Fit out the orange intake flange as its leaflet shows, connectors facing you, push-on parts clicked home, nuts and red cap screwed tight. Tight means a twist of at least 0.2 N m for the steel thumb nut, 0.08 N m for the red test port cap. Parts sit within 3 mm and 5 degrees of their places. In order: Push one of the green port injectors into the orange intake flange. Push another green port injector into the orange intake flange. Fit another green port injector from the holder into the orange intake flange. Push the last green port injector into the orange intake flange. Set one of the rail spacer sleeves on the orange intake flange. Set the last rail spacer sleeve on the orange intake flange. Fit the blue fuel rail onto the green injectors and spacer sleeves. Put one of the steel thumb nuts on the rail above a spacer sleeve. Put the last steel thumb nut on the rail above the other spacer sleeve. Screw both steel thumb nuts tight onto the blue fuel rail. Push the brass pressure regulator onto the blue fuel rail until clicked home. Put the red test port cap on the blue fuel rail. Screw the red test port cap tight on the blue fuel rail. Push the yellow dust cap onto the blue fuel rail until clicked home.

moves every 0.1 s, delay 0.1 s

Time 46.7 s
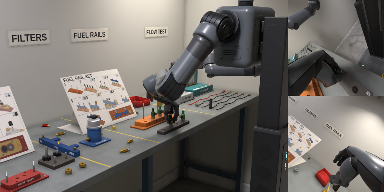C513 R547586757445579527429439536040t517518623i526575625m506575625r487540567e676566713 L534630673500600500412500453010t517467623i524442624m506440624r487460565e524570578

L500467508500494500500t504467485r500500497
L500462517500489500500e498501505
L499473533500485500500t505465483i499517492m500520490r500500497e501506520
L498488547500483500500t506461479i498519491m500522488
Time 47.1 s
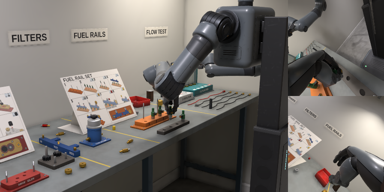C513 R547586757445579527429439536040t517518623i526575625m506575625r487540567e676566713 L534617677500600500416500445010t517467623i524442624m506440625r487460561e523569579

L497497554500482500500t507457476i498522490m500524487r500499497
L498500555500482500500t507456474i498523489m500525486
L498500555500482500500r500499498
L498500554501482500500r500499498
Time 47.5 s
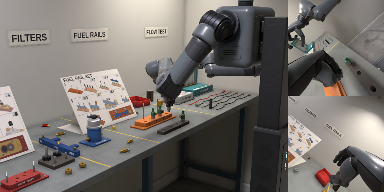C513 R547586758445579527429439536040t517518623i526575625m506575625r487540567e676566713 L533614699500600499434500425009t517466623i524443624m506440625r487459558e524572595

L499505550501482501500
L499511544501484501500
L499516529501488501500
L499518513500493501500
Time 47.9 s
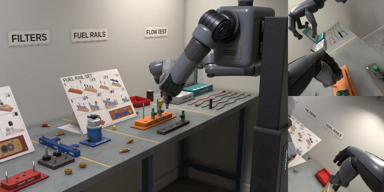C513 R547586757445579527429439536040t517518623i526575625m506575625r487540567e676566712 L533616720500600500455500411009t516466623i524443624m506439625r487458556e529572612

L500513504500496500500
L500506501e499500500
L500503500e496499498
L500501500501500501500e498499499
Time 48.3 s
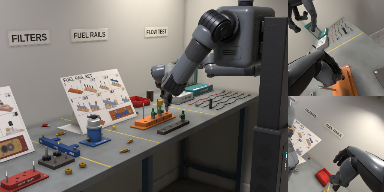C513 R547586757445579527429439536040t517518623i526575625m506575625r487540567e676566713 L533622724500600499462499408009t516466623i524443624m506439625r487458556e530572615

hold
hold
L500502499502498501500
L500505498504497501500
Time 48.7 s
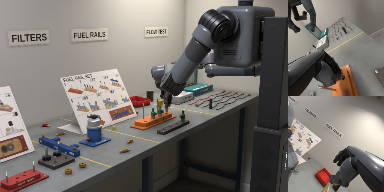C513 R547586758445579527429439536040t517518623i526575625m506575625r487540567e676566713 L533622724499600500462500408009t516466623i524443624m506439625r487458556e530572615

L500507498503498501500
L500508499502499501500
L500509500
L500511500
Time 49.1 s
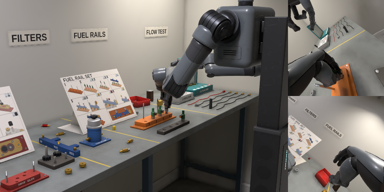C513 R547586757445579527429439536040t517518623i526575625m506575625r487540567e676566713 L533625724498600505465504406009t516466623i524443624m506439625r487458556e532574612

L500512500
L500512500
L500517499
L500521500
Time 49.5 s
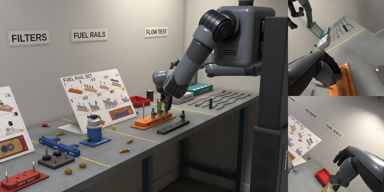C513 R547586757445579527429439536040t517518623i526575625m506575625r487540567e676566712 L533628724497600506465505406009t516466623i524443624m506439625r487458556e533574612

L499522500
L499519500
L499514500
L498503504500500500500
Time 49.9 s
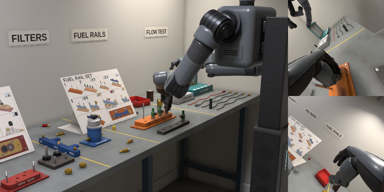C513 R548585756445579527429439535040t517518623i526575625m506575625r487540567e675566712 L533628724497600507465505406008t516466622i524443624m506440624r487458556e533574612

L498503504
R499501502
hold
hold
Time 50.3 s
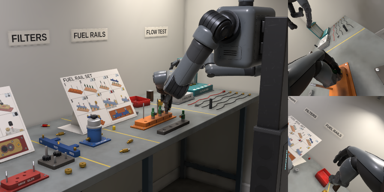C513 R547586757445579527429439536040t517518623i526575625m506575625r487540567e676566712 L533628724497600506465505407009t516467623i524444624m506440625r487458556e533575612

L499503503
R498502502 L498502502
L498502501
L499501501
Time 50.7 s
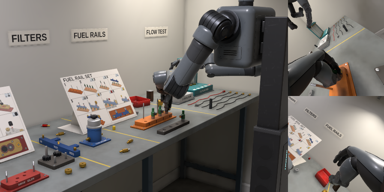C513 R547586757445579527429439536040t517518623i526575625m506575625r487540567e675566712 L533628724497600506465505407009t516467623i524444624m506440625r487458556e533575612

L499501500
L499500500
L499499500
L499497500
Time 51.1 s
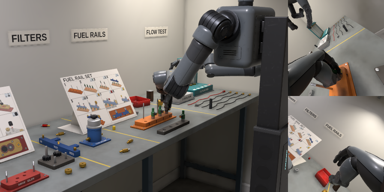C513 R547586757445579527429439536040t517518623i526575625m506575625r487540567e675566712 L533628724497600506465505407009t516466623i524443624m506440625r487458556e533575611

L499496500
hold
hold
L499498500t504471488i499514494m500516492
L499499500500500500500t501495499i500503499m500503499
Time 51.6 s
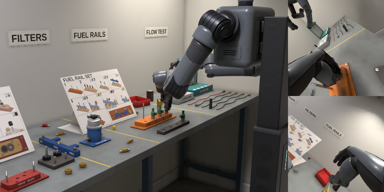C513 R547586757445579527429439536040t517518623i526575625m506575625r487540567e675566712 L533628724497600506465505407009t516466623i524443624m506440625r487458556e533575611

Lt500501500i500499500m500499500
Lt500501500i500499500m500499500
Lt500501499i500499499m500499499
Lt500502499i500498499m500498499
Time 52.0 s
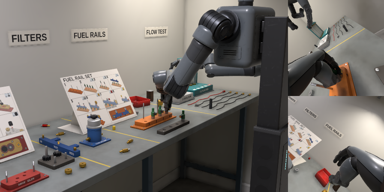C513 R547586757445579527429439536040t517518623i526575625m506575625r487540567e675566712 L533627724497600506465505407014t516469623i525441625m506437626r487458556e533575611

Lt500506500i501492500m500494499r500501503
L500499500t500509500i501488500m500491499r500501505
Lt501506501m500494500r500501505
Li500496500m500498500r500501506
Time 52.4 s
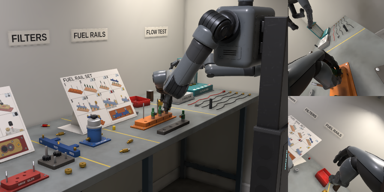C513 R547586757445579527429439536040t517518623i526575625m506575625r487540567e675566712 L532627724497600506465505406025t516474623i525433624m506432624r487459559e533575611

R501500501 L501492500r500501505
L502482499t500502500i500499500m500498500r500500504
L505474492500504500500t500504500i500496500m500496500
R500499499 L511472482499509500500m500496500r500500501
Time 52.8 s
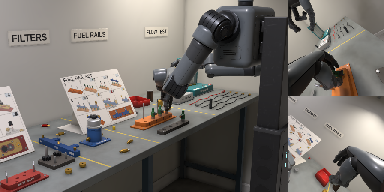C513 R547586758445579527429439536040t517518623i526575625m506575625r487540567e675566712 L533623724497600506465505406032t517477623i526429624m506429624r487460565e532574611

L517481474498513499500r500500501
L521493469497515499500
L523499466497517499500
R499500500 L523500466497517499500
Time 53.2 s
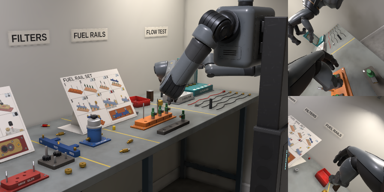C513 R547586757445579527429439536040t517518623i526575625m506575625r487540567e676566712 L539615714498600504449503414039t517481623i526425624m506425625r487460567e528574603

L522501467497516499500
L520502470497515500500
L515507478498511500500
L508511489499506499500
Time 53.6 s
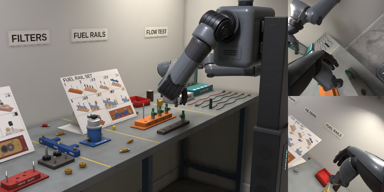C513 R547586757445579527429439536040t517518623i526575625m506575625r487540567e675566713 L548615699499600501430500428039t517481623i526425624m506425625r487460567e525573595

L504510496499503499500
L501506498
hold
hold
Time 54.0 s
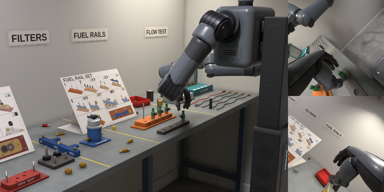C513 R547586757445579527429439536040t517518623i526575625m506575625r487540567e675566713 L551619696500600500426500433039t517481623i526425624m506425625r487460567e526573593

L500500500
hold
L500501500
L501506500500501500500
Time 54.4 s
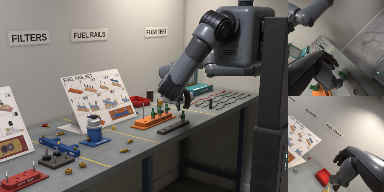C513 R547586757445579527429439536040t517518623i526575625m506575625r487540567e675566713 L551619696500600500426500433039t517481623i526425624m506425625r487460567e526573593

L501513500
L500517500
L500517500t500498500i500501500m500502500
L501515499500500501500t500495500i500504500m500505500
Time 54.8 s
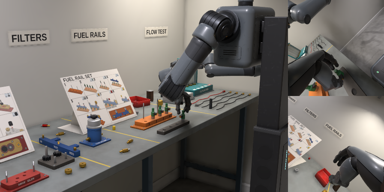C513 R547586757445579527429439536040t517518623i526575625m506575625r487540567e675566713 L551625696500600500425500433039t517481623i526425624m506425625r487460567e526573594

L501513499
L500509500t500496500i500504500m500505500
Lt500497500i500504500m500505500
Lt500497500m500505500
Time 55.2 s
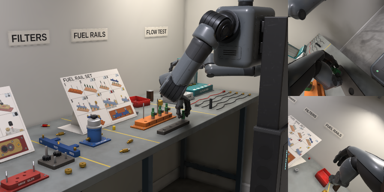C513 R547586757445579527429439536040t517518623i526575625m506575625r487540567e675566713 L551630696499600500425499433030t517476623i526430624m506431625r487460567e528574594

Lt500502500i500504500m500500499
Li500504500m500499499
Lt500501500m500499500
Lt500495499i500501500m500502500
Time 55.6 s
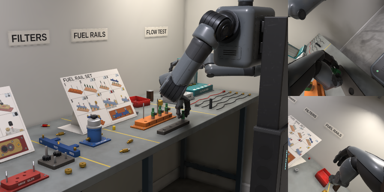C513 R547586757445579527429439536040t517518623i526575625m506575625r487540567e675566713 L551630696499600500425499433029t517478624i525434624m506431624r487460567e528574594

Lt502480495i500506498m500509497r500500498
Lt502475493i499509497m500511496r500500497
L499492500500499500500t503474492i499513496m500513495
L499481500500498500500t503470489i499516495m500515494r500500497
